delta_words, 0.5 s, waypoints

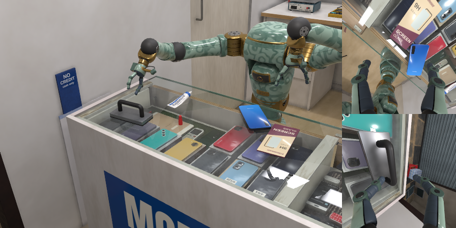R -162 548 1205, -38 71 -59, -38 -71 -60, 44, tips 0 -28 97, 0 27 97. L 362 483 1067, 0 100 0, -100 0 -7, 83, tips 0 50 96, 0 -49 97. Camera 652, -2 48 88, 100 4 0

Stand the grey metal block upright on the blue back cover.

R left 17 down 54 near 26 open 1t500500500i500500500 L right 0t500499500i500500500
